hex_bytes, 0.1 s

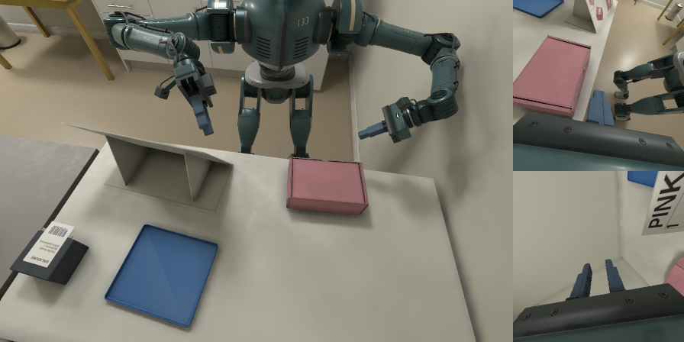R -115 384 370, 31 29 -91, 9 94 33, 26. L 329 581 518, -77 64 7, 10 0 100, 0. Base. Camera 738, -1 83 55, 100 1 0

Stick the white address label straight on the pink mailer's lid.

800800800800800800C3F800800800800800800FFF8007C0800
